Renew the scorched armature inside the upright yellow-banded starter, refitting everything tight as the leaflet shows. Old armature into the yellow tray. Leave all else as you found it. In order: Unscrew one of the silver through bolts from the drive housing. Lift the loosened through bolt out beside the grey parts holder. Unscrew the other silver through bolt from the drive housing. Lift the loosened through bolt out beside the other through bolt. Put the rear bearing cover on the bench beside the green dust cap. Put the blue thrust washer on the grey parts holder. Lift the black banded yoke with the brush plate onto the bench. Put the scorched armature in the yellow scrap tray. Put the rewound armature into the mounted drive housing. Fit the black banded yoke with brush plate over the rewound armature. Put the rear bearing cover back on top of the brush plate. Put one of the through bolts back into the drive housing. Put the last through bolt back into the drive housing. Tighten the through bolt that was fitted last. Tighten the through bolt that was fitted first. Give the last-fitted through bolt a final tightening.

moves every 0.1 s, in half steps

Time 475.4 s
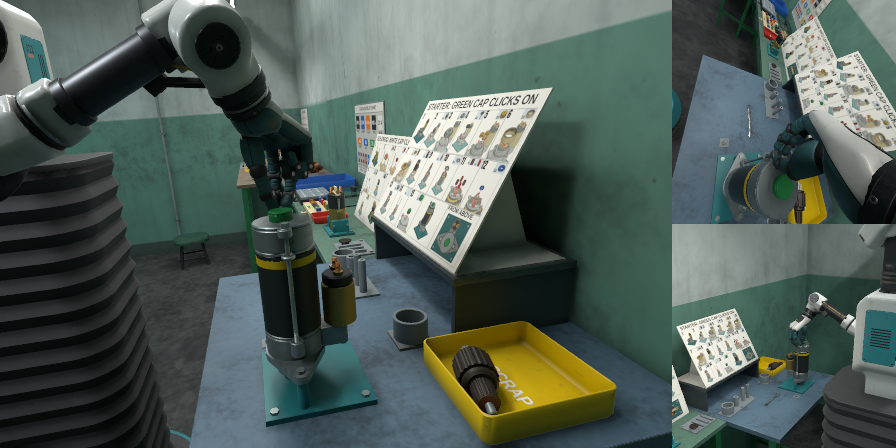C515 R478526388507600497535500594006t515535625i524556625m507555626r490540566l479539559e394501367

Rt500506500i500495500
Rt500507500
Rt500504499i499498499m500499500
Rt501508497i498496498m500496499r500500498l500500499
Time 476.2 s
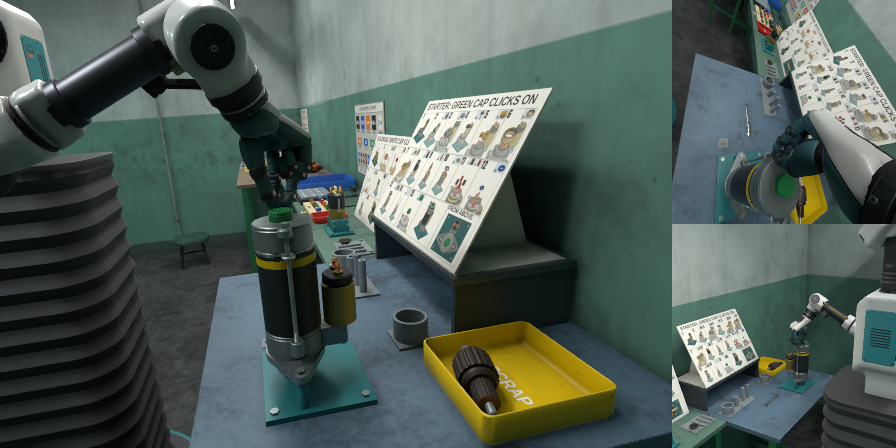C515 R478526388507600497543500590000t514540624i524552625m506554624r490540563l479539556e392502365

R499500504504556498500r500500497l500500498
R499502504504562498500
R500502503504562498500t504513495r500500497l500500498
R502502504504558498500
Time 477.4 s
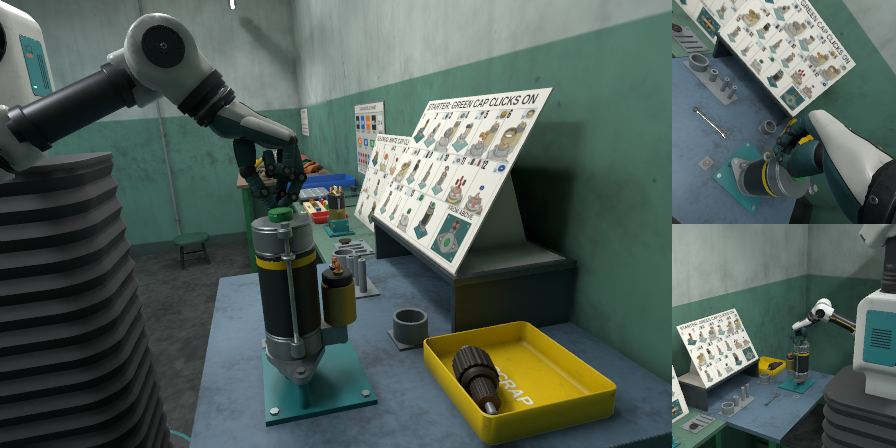C515 R478526388507600497591495542000t513542623i524549624m506555624r490542559l478540553e380506361

R505494504499480502500t502492501i501511502m500507501r500497504l500499503
R505496504496444502500t502490501i500512501m500508501r500498504
R504498501496426502500i501514502m501507501l500500502
R503502503497440500500i500507500m500502500r500500502
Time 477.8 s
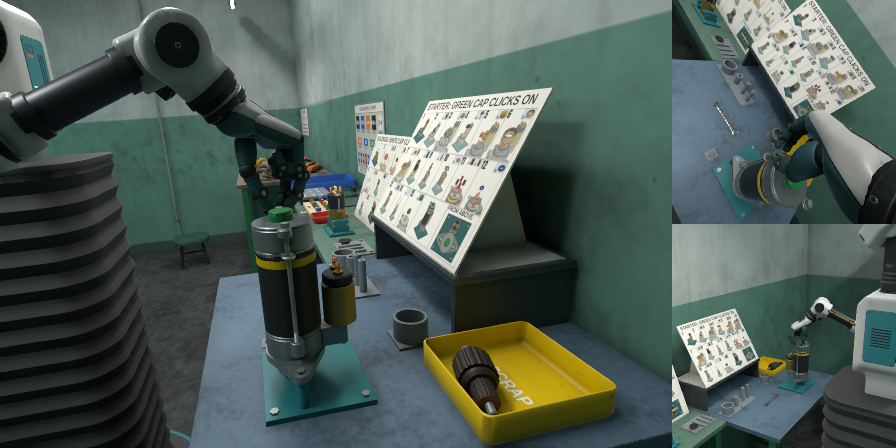C515 R478526388506600497572498569014t515533624i524561625m506562625r490539564l478539557e384502361

R500502503498466499500i500502500r500501501
R497500503500486500500r500501501l500500502
Ri500499500r500501501
hold
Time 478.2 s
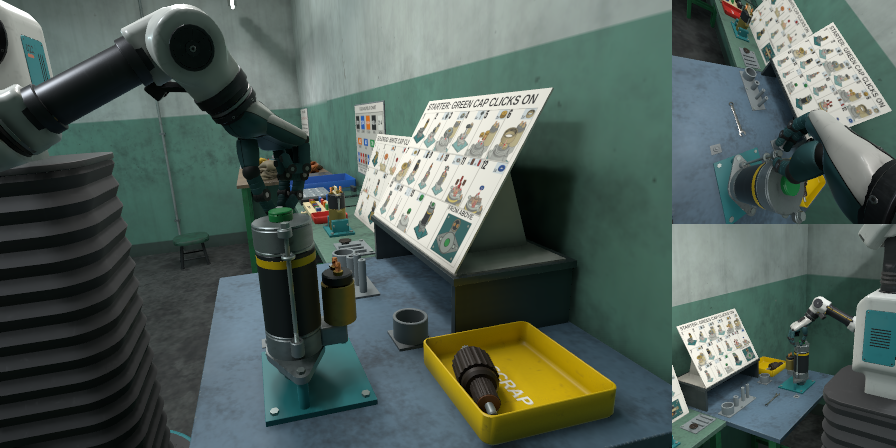C515 R478526388507600498561498580016t515532624i524563625m506563625r490540566l478539560e387502362

R499500502
Rt500499501
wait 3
Rt501498500
hold
R499500502
R499496502500502500500
R498482499500508500500t500497501
R501468493500514500500
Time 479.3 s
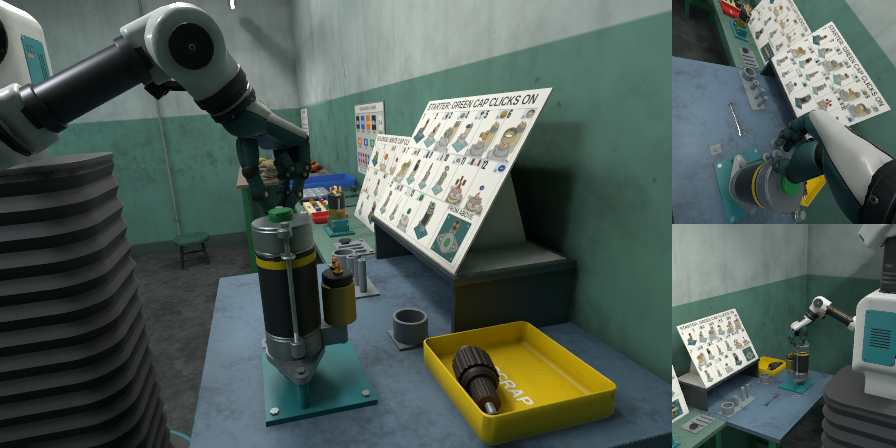C515 R478525388507600498562498578017t515531624i524563625m506563625r490540566l478539560e387501361

R506468466502518501500t499500500
R512478437503520505500t500502499
R518490418505522507500
R519498416503522505500t500501500
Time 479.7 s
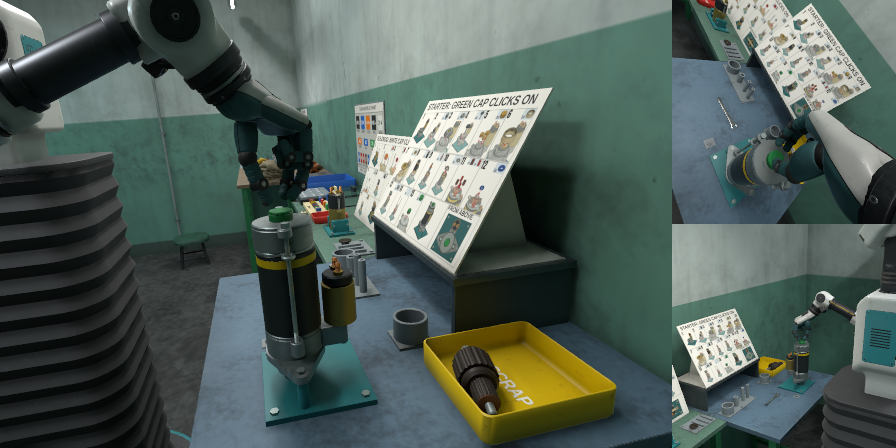C515 R481521376503600499573499568016t515531624i524563625m506563625r490540566l478539560e387495357

R515506434502520504500
R508516457500518503500
R503522479499514502500
R500522494500510500500
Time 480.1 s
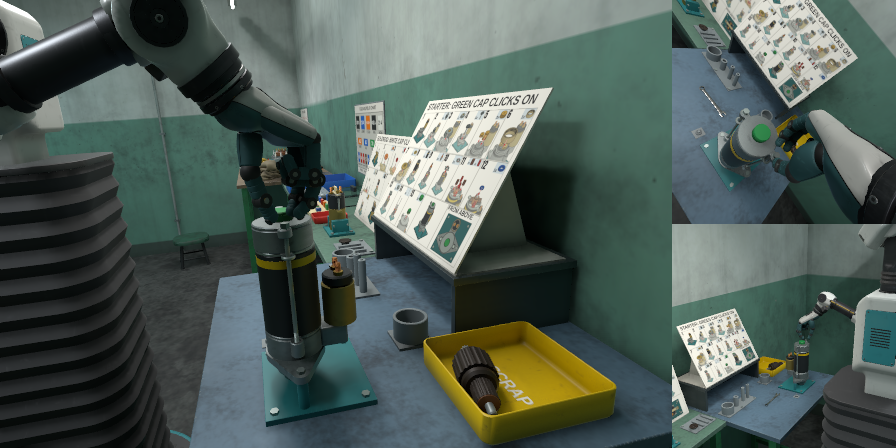C515 R483524365500600500581500558016t515531624i524563625m506563625r490540566l478539560e388494356

R497514500500506500500
hold
hold
hold
Rt500505500i500496500m500496500
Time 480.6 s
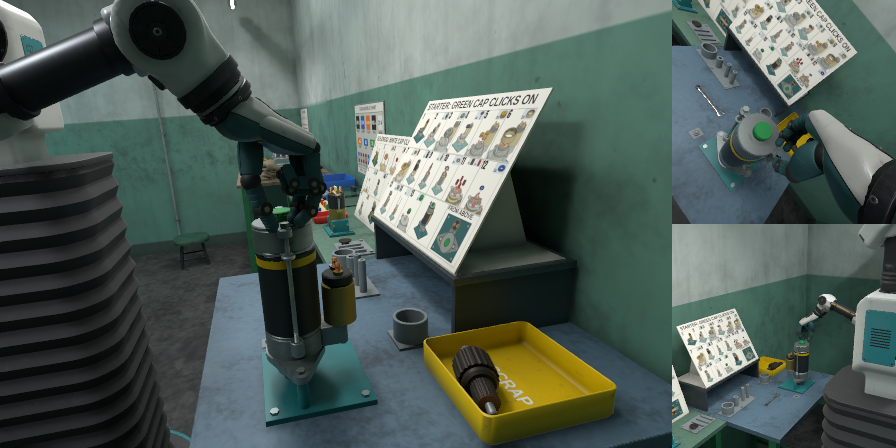C515 R483526365501600500583499556016t515532625i524563625m506562625r490540566l478539560e387494356

R497502503
Rt500505500i500496500m500496500
Rt500501500i500495500m500496500
Ri500495500m500496500
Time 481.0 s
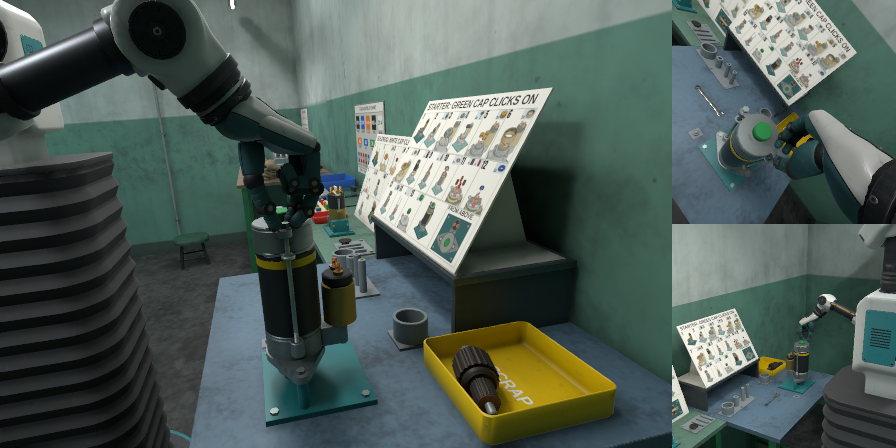C515 R484526365501600500583499556008t515535625i524558626m506557625r490540566l478539560e387494356

Rt500500499i499495500m500496500
Ri499494499m500495500
Ri499494499m500495500
Rt501507499i499498499m500499499
Rt501509498i499498499m500499498r500500498l501500498
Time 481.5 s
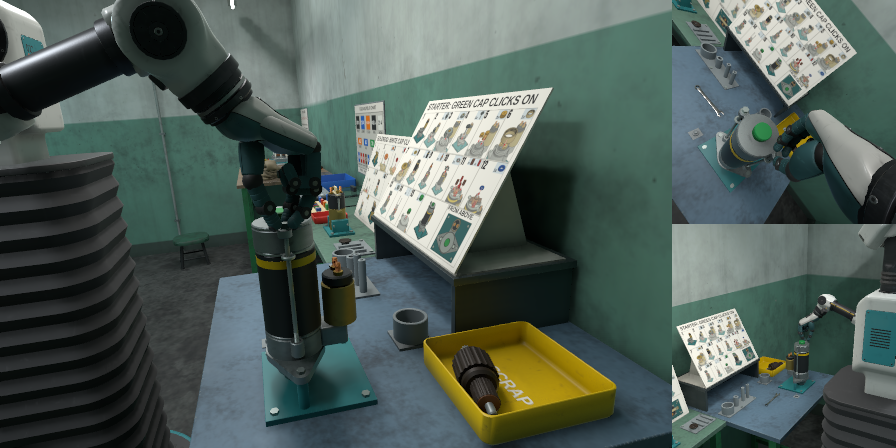C515 R484526365501600500583499556004t515534624i524553625m506553626r490540566l478539560e387494356

Rr500500497
Rt500509497i499496498m500496498r500500497l501500497
Rt500509497i499495498r500500497
Rt500510497i499494498m500495498r500500497l500500498
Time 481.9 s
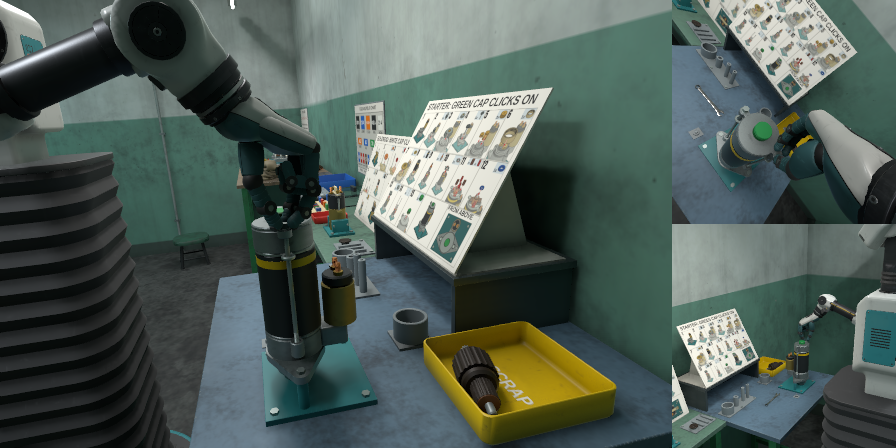C515 R483526365501600500583499556002t515537624i523554625m506554625r490540562l479539556e387494356

R497502503499510502500t500511496m499494497r500500497l500500498
R497502503499528502500t500512496r500500497l500500498
R496502502500550500500t501514496i499494498m500494497l500501498
R497502503500570500500
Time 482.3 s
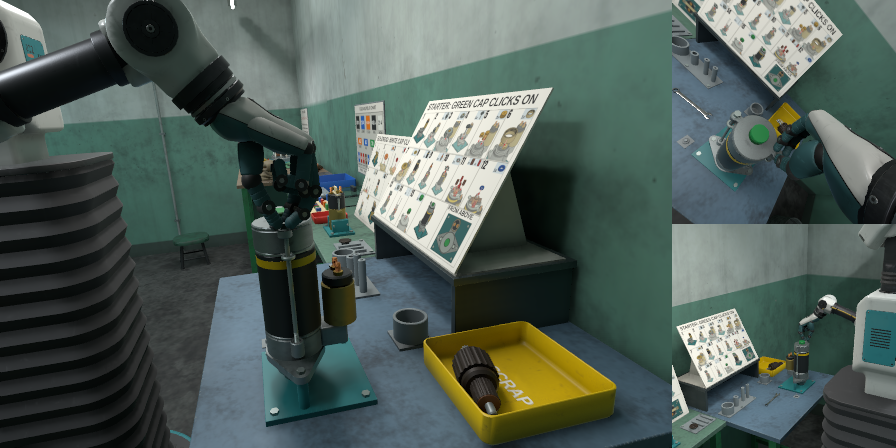C515 R483526365501600500594499533000t515538624i524553625m506553625r490540559l479540554e383495355

R499502504500584500500r500501498l500501498
R498502506500592500500
R499502504502596501500
R500502506502598501500t503513495r499501499l500501499
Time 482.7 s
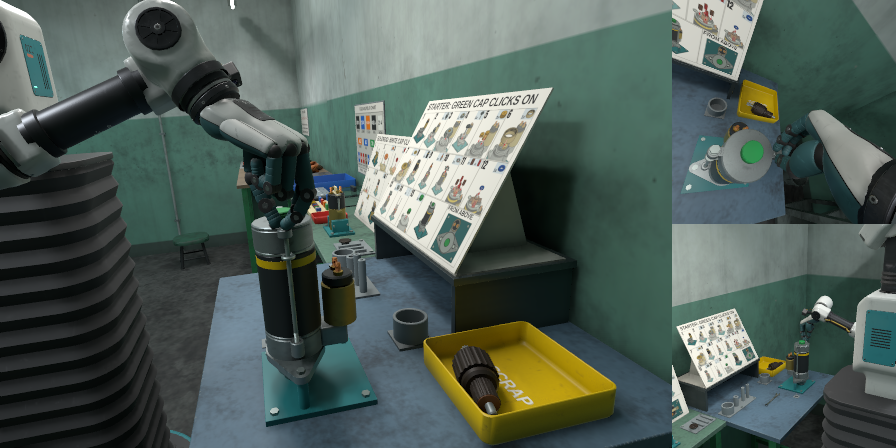C515 R483526365501600500595499467000t514538624i524553625m507554625r490541557l478541552e384506364

R500502506499600502500
R502502504499600502500
R502502504502600501500i498495498r500502499
R502502504502600501500
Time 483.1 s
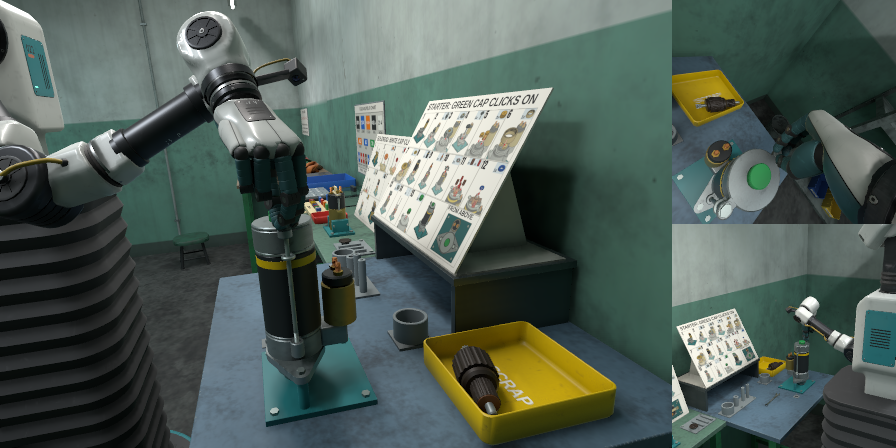C515 R483526365501600500550500413000t512539623i524551624m507555625r490543556l478542551e397515387

R502502504500594500500
R500504503499576502500
R499504504499552502500t505506498i499500500m499496498
R499504504500528500500t505504499i500502500r500499502l501499501
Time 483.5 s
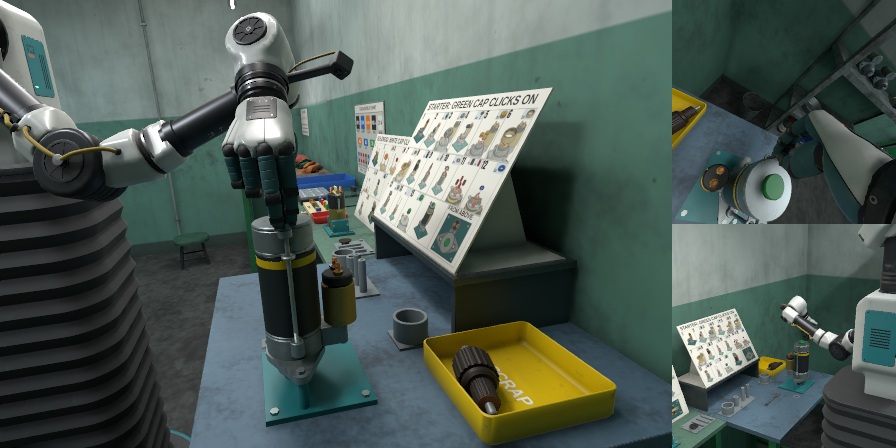C515 R484525365501600499504499400000t512543622i523549624m506555625r490543556l478542551e408510399

R497506503502510501500
Rm500496499r500499503l501499502
hold
R499504504m500497499
R499500504500498500500t503498501i500503501m500501499r500500502l500500502
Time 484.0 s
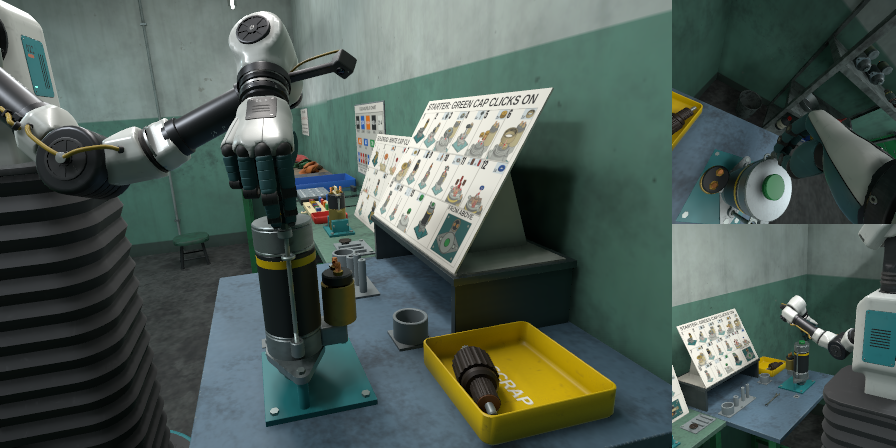C515 R483525365500600500502500400000t513543622i523551624m506553625r490542559l479541554e409509400

R499498504500490500500t502492502i501508502m500506500r500499505l501498503
R499498504500466500500t502489502i501510501m500508500r500500504l500499505
R499498504500440500500t502488503i500508501m500507501r500500503l500499504
R496496502500416500500t501491501r500500502l500500502
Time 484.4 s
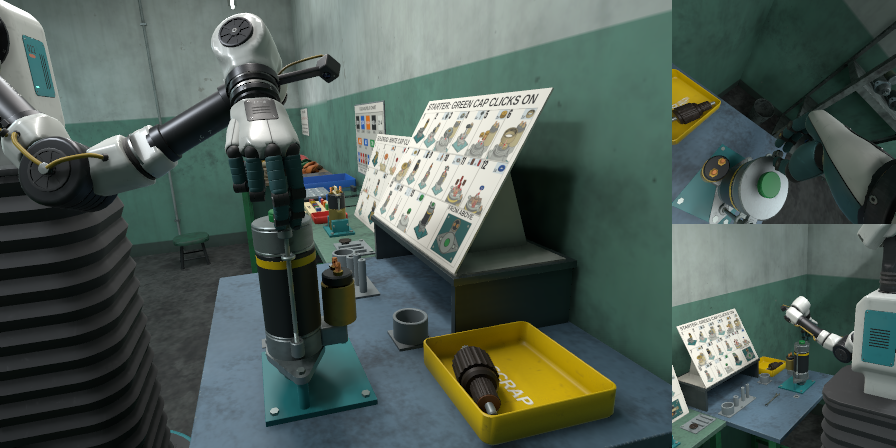C515 R484526366500600500533500405015t515532624i524561625m506562625r490541564l479539559e405512396

R494494500500400500500t500497500l500500501
R494494500500396500500t499500500r500499501
R496494502500394500500r500499501
R499494504501396498500t500501500
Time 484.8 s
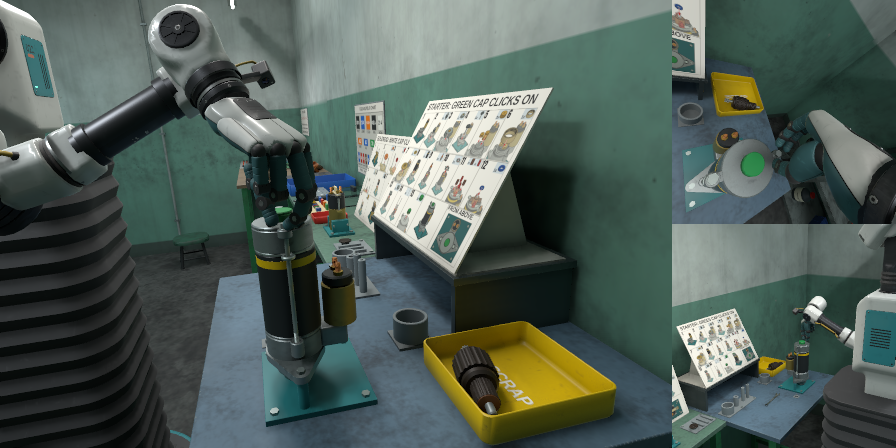C515 R483526365499600499589500454017t515530625i523562626m506562625r490540566l478539559e390512376

R499496504501396498500
R499496504503400500500
R499494502503404500500
R499494502503412500500
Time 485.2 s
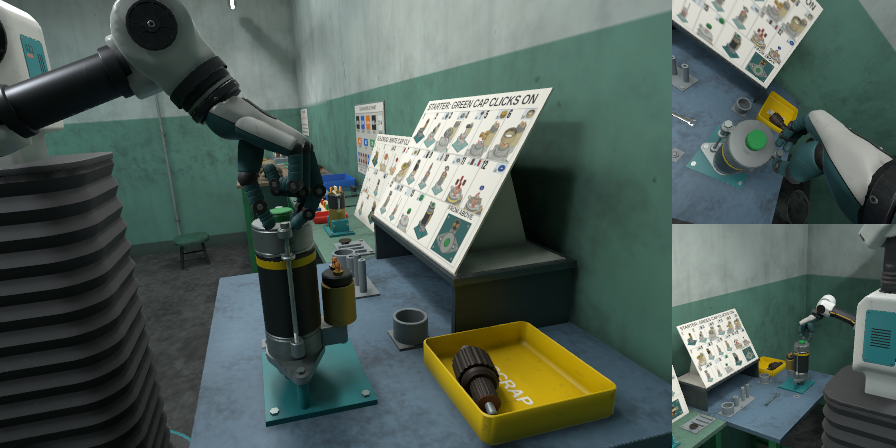C515 R483526365499600499597501523016t515531624i523562626m506562625r490540566l478539559e382498357

R500494500501424498500
R502498501501444498500
R500502503501466498500
R497502503501484498500
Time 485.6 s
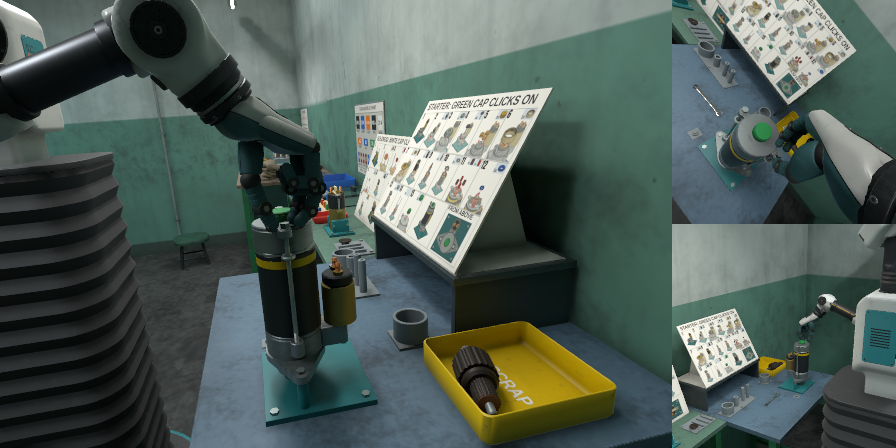C515 R484526365501600500583500556016t515531624i523561625m506562625r490540566l478539559e386495356

hold
hold
Ri501501500
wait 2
Rt500505500i500496500m500495500
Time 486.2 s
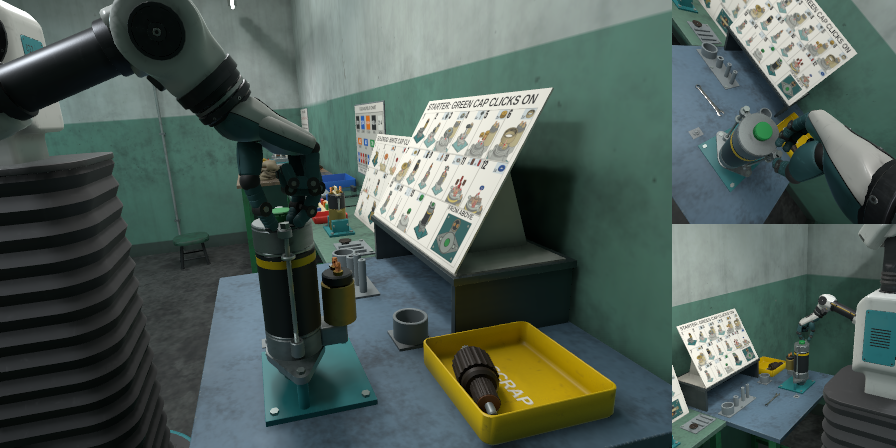C515 R483526365501600500582499557016t515531624i524562625m506562626r490540566l478539559e386494356

hold
R497502500t500505500i500495500m500494500
R497502500i500495500m500494500
Rt500499500i500495500m500494500
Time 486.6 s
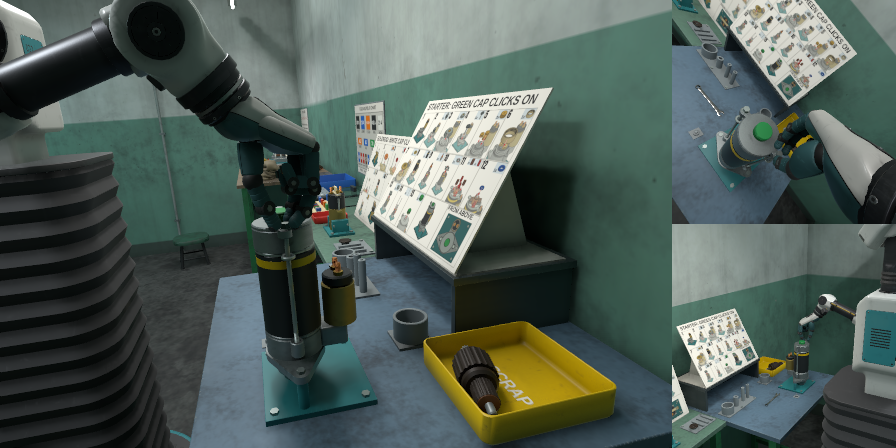C515 R483526365501600500582499557006t515535625i524557626m506555626r490540566l478539559e386494356

Ri500494500m500499500
Ri500494500m500500499
Rt500508498i499499499m500496498
Rt501513497i498497498m499493497r500500497l501500498
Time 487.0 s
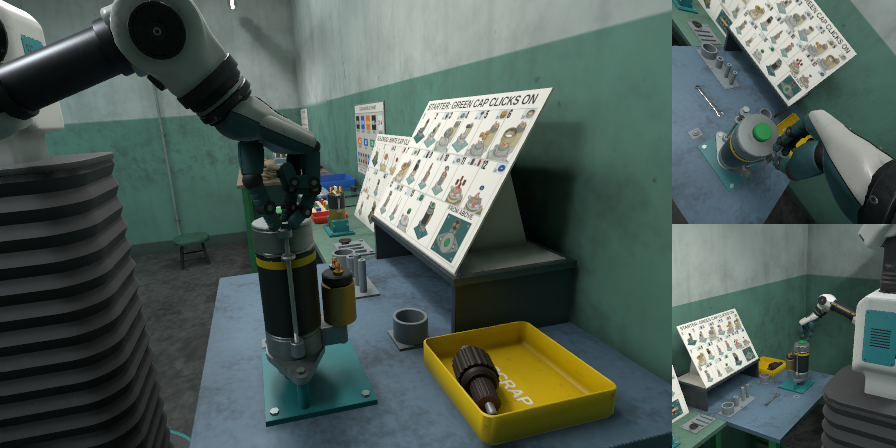C515 R483526365501600500582499557003t515535624i524553626m507554626r490540566l478539559e386494356

Rt501516495i498495496m499491496
Ri498494497r500500497l501501497
Rr500500497
Rt500512496i499494498r500500497l500500498
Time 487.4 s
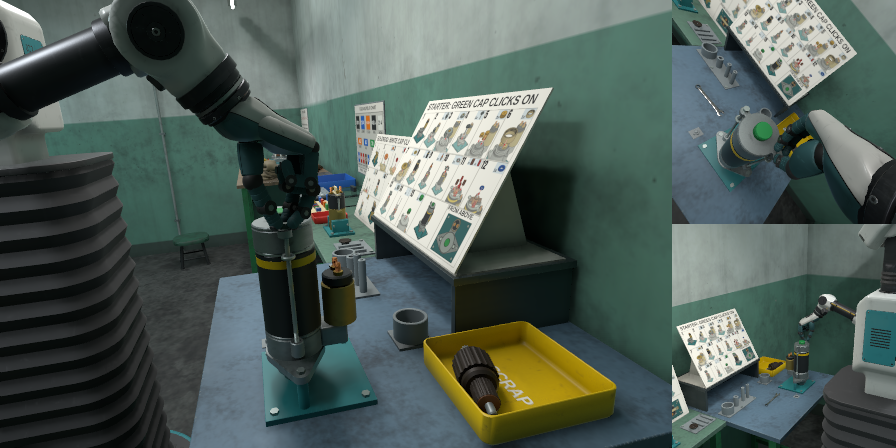C515 R483526365501600500582499557001t516537624i523553625m506554626r490540562l479540556e386494356

Rr500500497l500500498
R499502502500510503500
R497502503500530503500r500501497l500501498
R497502503499552502500
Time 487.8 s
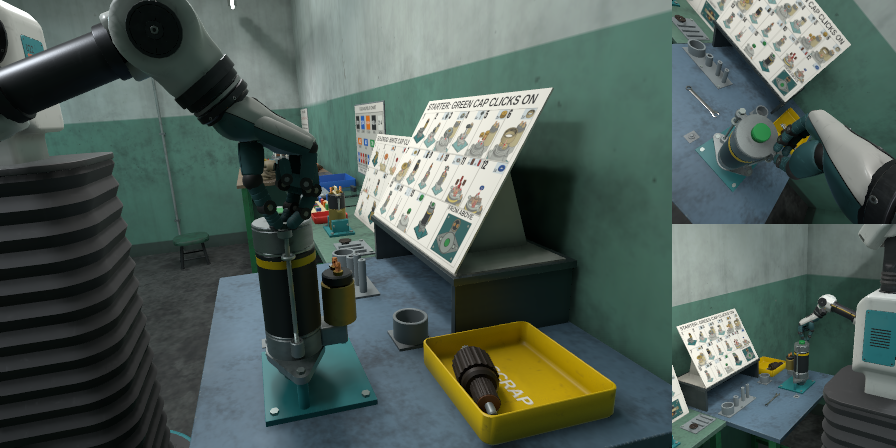C515 R483526365501600500587499549001t515537624i524552625m506554626r490540559l479540554e385495356

R496502502499572502500i499496498l500501498
R497502503500586500500
R497504503500594500500t503512496m500492496r499501499l500501498
R497502503500594500500t504511496i499498499
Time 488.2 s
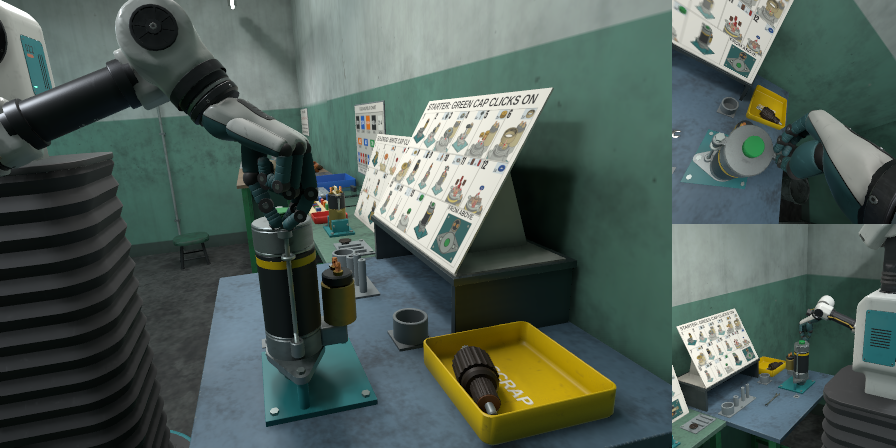C515 R483526365501600500599499486000t513538624i524551624m507555626r490541557l478542551e382502359

R497502503502578501500
R499502504502554501500
R499504504500528500500t504511496i499498499r500501500
hold
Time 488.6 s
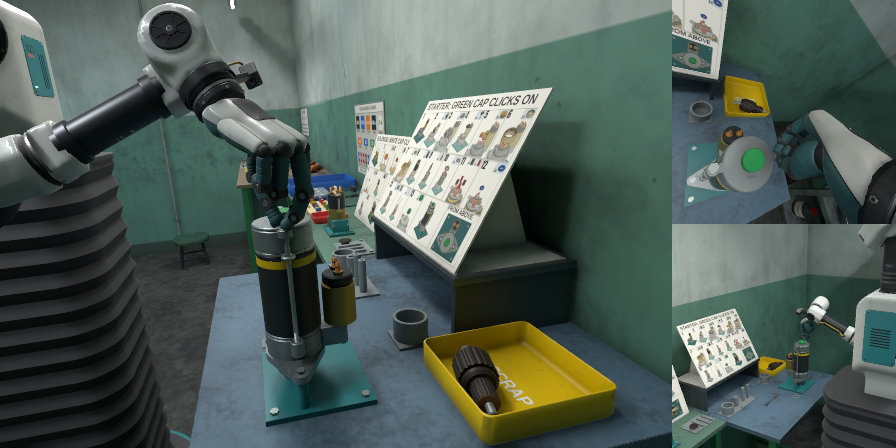C515 R483526365501600500589499455000t512540623i523550623m507556626r490542557l478542551e387511371

hold
R499500502t504509497r500501499
R499496502502496501500t502504499i500499500m499496498
R499494502502472501500t500499500i500501500m500501500r500499500
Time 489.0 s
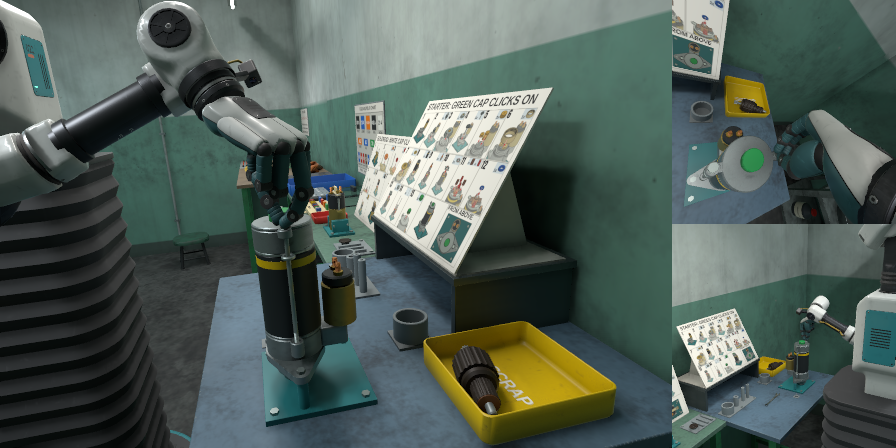C515 R483525365500600500591500458000t513542622i523550623m507554626r490543556l478542551e387510370

R497498503500448500500t499495501i500503500m500505501
R496498502500438500500t499493501i500505500m501507501
R497498500500440500500t501491501i501508501m500508499r500499502l500500502
R499496502500438500500t502492501i501510502m499505499r500499506l500499503
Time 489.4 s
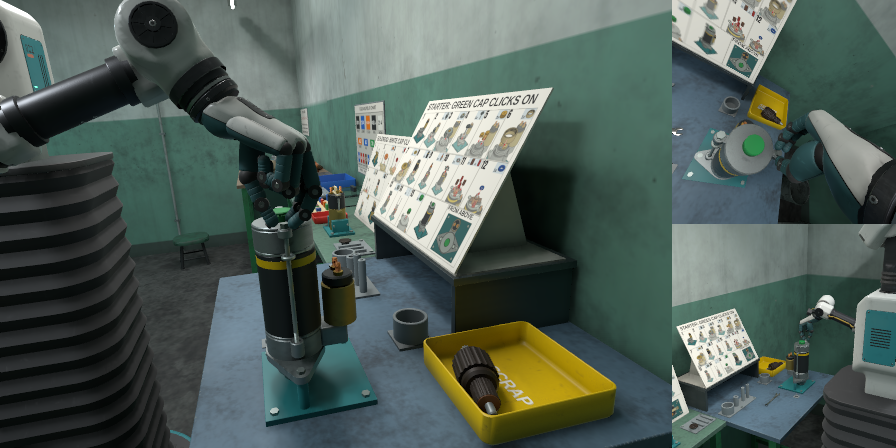C515 R483526365500600499600500501011t513534623i524557624m507562626r490541558l478542552e382501359

R500496503501438498500t502496501i500509502m499502499l501498506
R500494503501434498500i500504501l500499503
R502494501501432498500i500500501m500499500r500500502
R500498500500446500500t501500500i500499500r500500502l500500502
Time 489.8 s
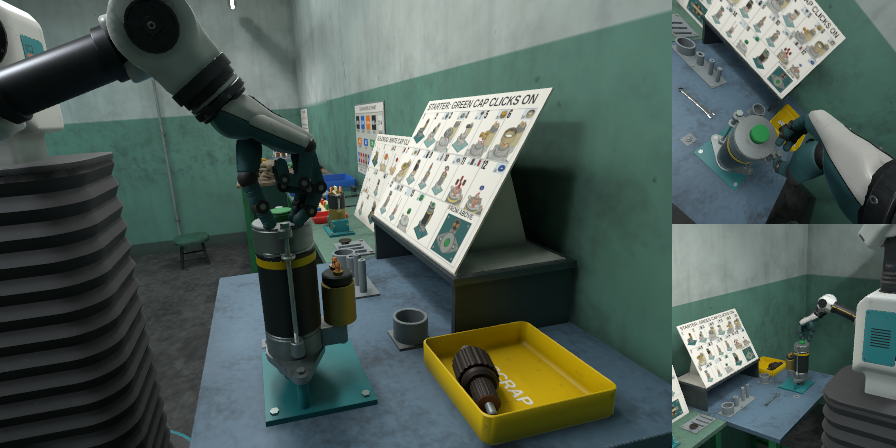C515 R483525365500600500588500547017t514531624i524563626m507563625r490541563l478540556e384495355

R500504503500466500500i500499500r500500502
R497504503500484500500r500500502
Rr500500502l500500501
hold
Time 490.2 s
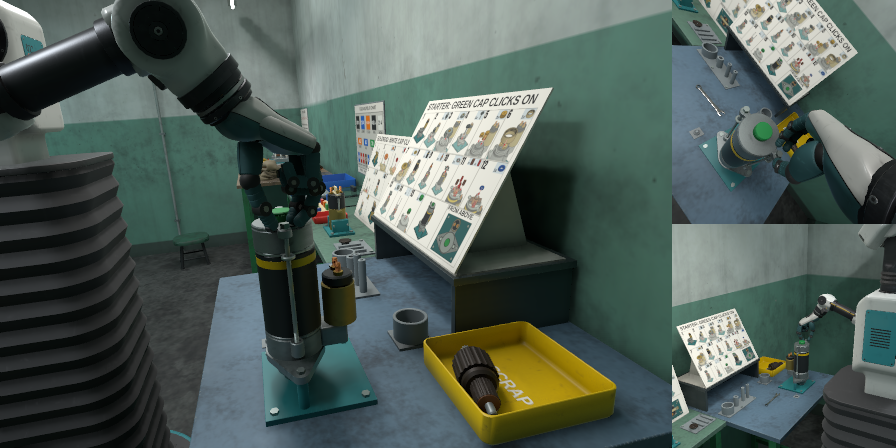C515 R483526365500600500583500556016t515531624i523562625m507563625r490541566l478540558e387494356

R497502500500500500500l501500501
hold
hold
Rt500504500i500496500m500495500l500499501
hold
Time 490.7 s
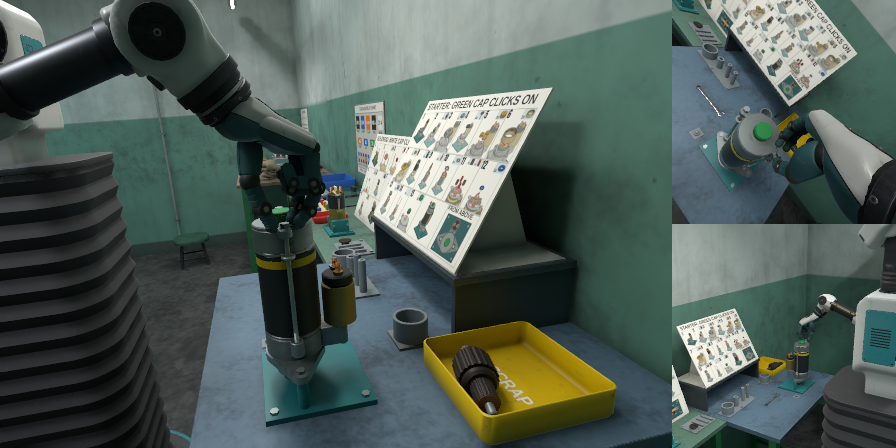C515 R483526365501600501582499557014t515532624i524561625m507561626r490541566l479540559e387494356

Rt500504500i500495500m500494500
Rt500504500i500494500m500494500
Rt500499500i500494500m500494500
Ri500494500m500495500
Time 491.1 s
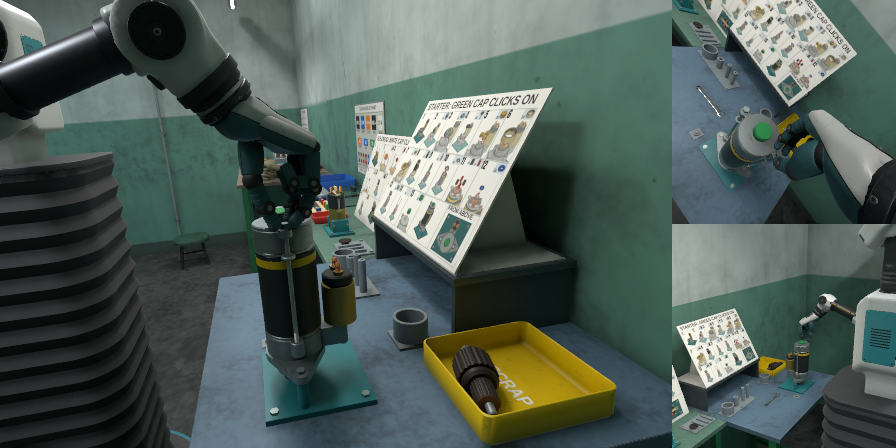C515 R483526365501600501582499557006t515534625i524556626m507554626r490541566l478539560e387494356

Rt500504499i499498499m500498498
Rt501509498i499497498m499496497r500500498l501500498
Rr500500497
Rt501510498i499496499m499495498r500500497l501500497
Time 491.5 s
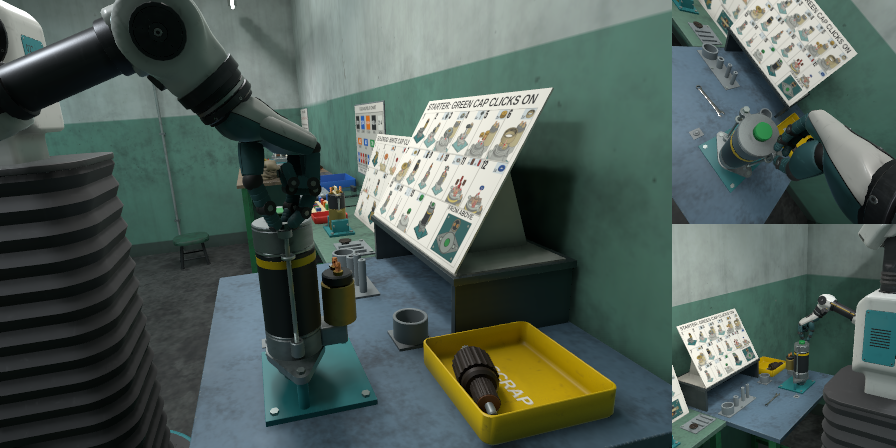C515 R483526365501600501582499557003t515535624i524554625m506554625r490541564l479539558e387494356

Rt501510497i499495498m500494497r500500497
Rt501511497i499494498r500500497l500500498
R496502502499504502500t501512496i499493497m500492496r500500497l500500498
R496502502499520502500
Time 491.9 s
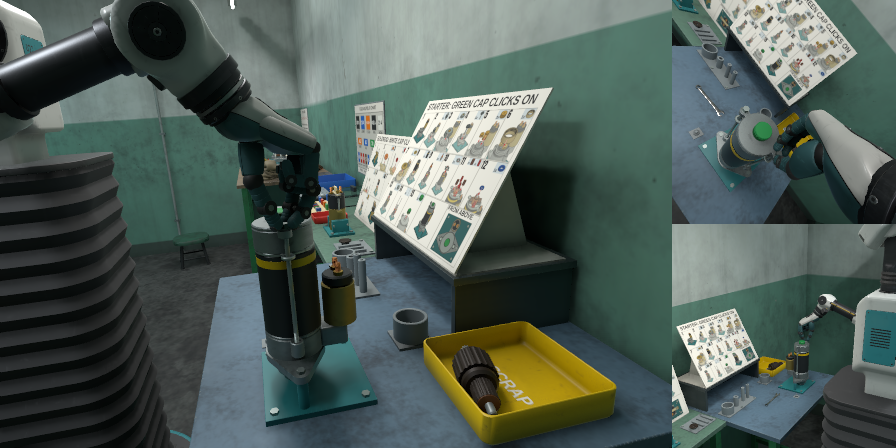C515 R483526365501600500583499556002t515536624i524554625m507554625r490540561l479539555e386494356

R496502502499540502500t501514495i498493497r500500497l501501498
R496502502499562502500
R496502502500578500500i498494498r500501497l500501498
R497502503500590500500
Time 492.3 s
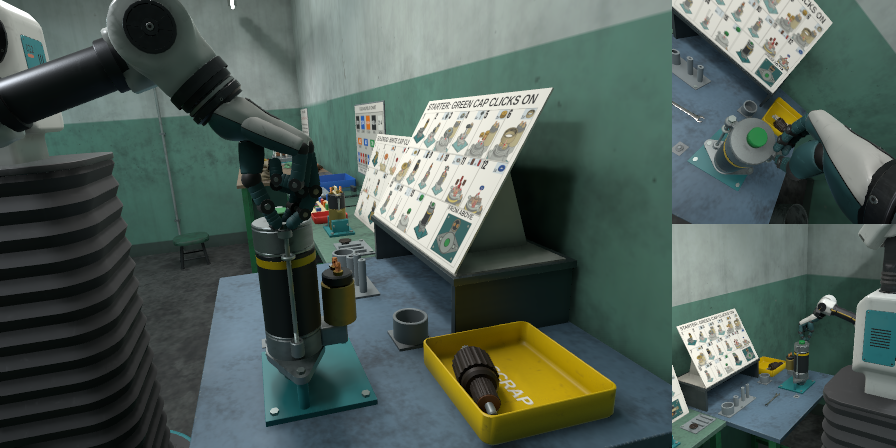C515 R483526365501600500598500520001t513537624i524552625m507555626r490541558l479540553e382497356

R497502503500598500500
R497504503500602500500t504512496i498496498r499501499l500501499
R499504502500606500500
R499504502500606503500
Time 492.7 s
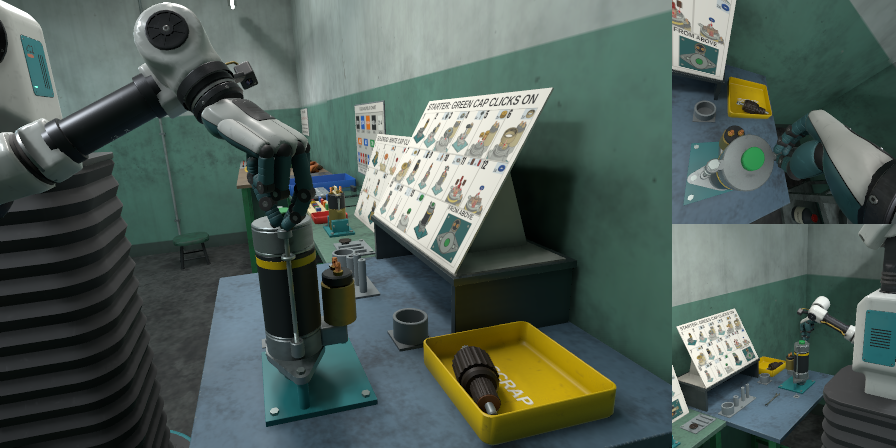C515 R483526365501600500587499451000t512539623i523550624m507556626r490542557l478541551e388511372

R499504502500606503500t506508497i500500501m498488494r500501499
R497504503499592502500t506504499i501503501m498491496r500501500
R497504503499570502500t504504499i500501500m499494497r500500502l500500502
R497506503499544502500
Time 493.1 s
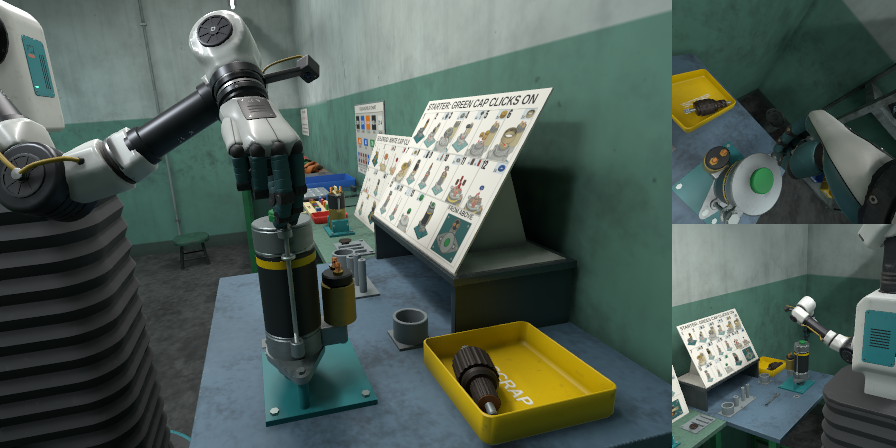C515 R483525365500600500541500409000t514542622i523551624m506552625r490542557l478541552e401514392

Rt502503500i500498500m500496499
Rt502504499m500496498
R497506503500502500500t502505499i499497499m500495498r500500499l501500499
Rt502507498i499497498m500494497
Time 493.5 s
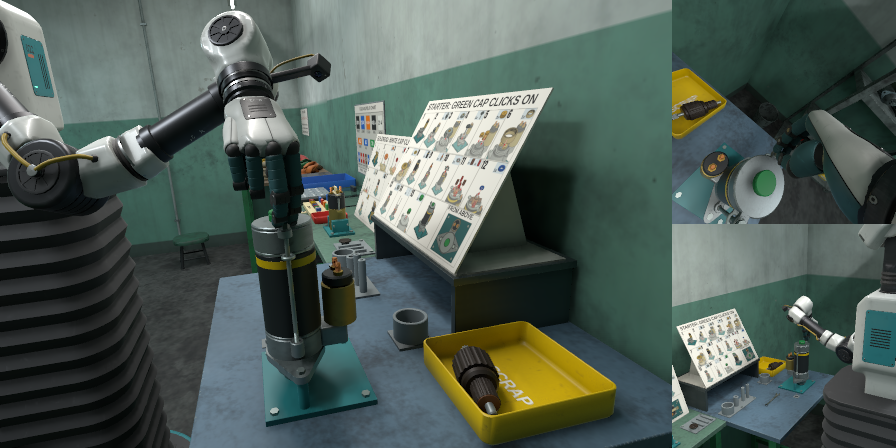C515 R483525365500600500533500406000t514543622i523550624m506552625r490542558l478541553e403513394

Rt502508497i499496498l500500499
R499504504t502506498i499498499m499496498
R499500504500498500500t501498500i500504500m500502499r500499504l500500502
R499498504500482500500t501490502i501510501m500509500l501498506
R497498503500456500500t501488502i501511501m500510500r500499507l500499504
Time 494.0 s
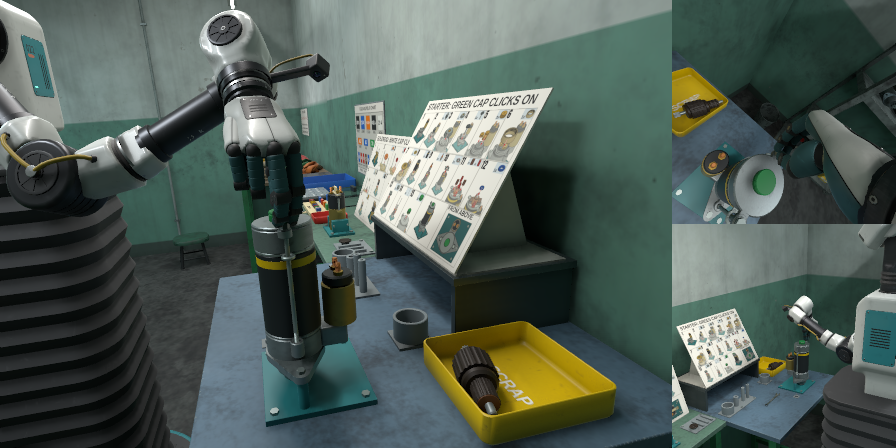C515 R483525365500600500536500407000t514543622i523553624m506553624r490541560l478541553e402513393

R499498502498428499500t501487503m500509501
R496496499500406497500m500504501r500499503l500500502
R494494500501394498500t500498500m500501500r500500502
R494494500500390500500
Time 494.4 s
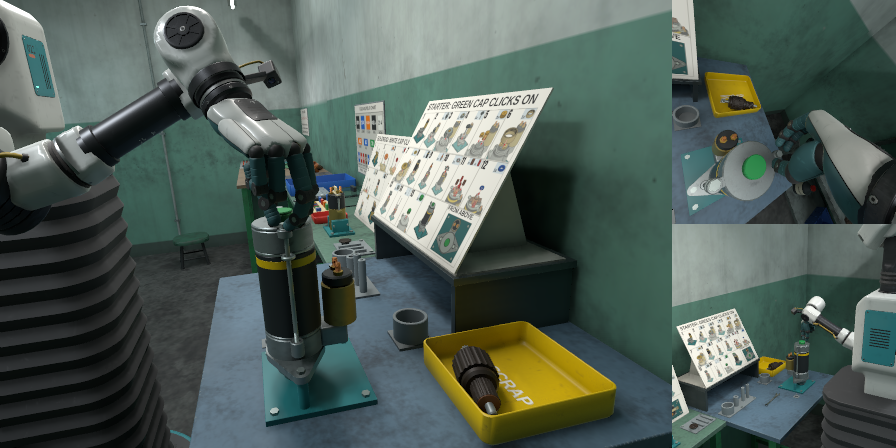C515 R483526365499600500580500440017t515530625i524563625m506563625r490540565l478540558e390512374

R497494503501394498500m500499500l501500501
R499492504503402497500
R499494504501408498500l501499501
R500494503501416498500
